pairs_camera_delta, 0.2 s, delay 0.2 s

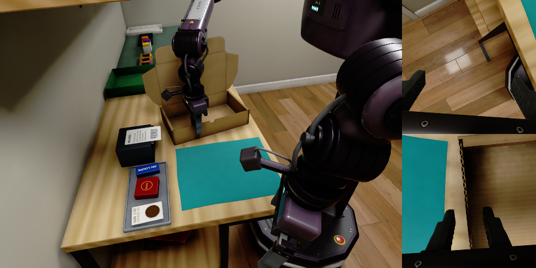R -16 -25 832, 6 78 62, -36 -56 74, 35. L 123 163 405, -17 71 68, 38 -59 71, 110. Base. Camera 548, -6 -78 -62

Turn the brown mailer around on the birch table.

R: position x=+0 y=+0 z=+0 rotation rx=+0.1 ry=+0.0 rz=-0.1 grip=-12 | L: position x=+0 y=+0 z=+0
